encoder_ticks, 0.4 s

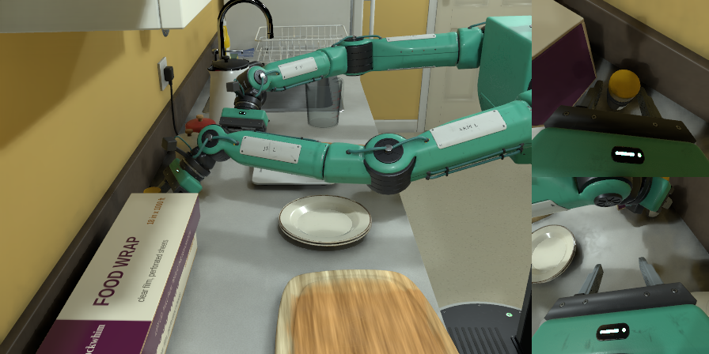R joints 86 7 -86 51 -64 52 -45, 790 113 105, 16 72 -68, 98 -21 1, 68. L joints 74 12 -56 36 20 -58 -128, 960 293 52, 69 31 -65, 42 -91 1, 64. Torso joints 636. Camera 630 1330 642, 7 -90 -44, -100 -6 -3
3026,2126,1067,2626,1316,2639,1534,68,2888,2190,1408,2453,2271,1389,593,64,636

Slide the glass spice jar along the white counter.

3026,2126,1067,2625,1316,2640,1533,68,2888,2191,1409,2455,2272,1387,593,31,636
